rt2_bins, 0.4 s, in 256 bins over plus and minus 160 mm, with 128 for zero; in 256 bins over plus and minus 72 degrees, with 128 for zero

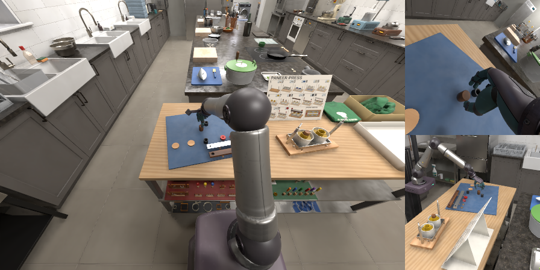R 654 161 925, 1 0 -100, 97 26 0, 41, tips 15 19 124, 23 75 126, 7 74 125, -10 40 66, -21 39 60. Base. Head 0 48. Camera 21 154 1511, 67 0 -74, 0 -100 0

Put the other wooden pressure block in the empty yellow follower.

0 128 127 109 128 128 128 179 128 133 128 128 122 128 128 122 128 128 128 128 128 128 128 128 128 128 128 128
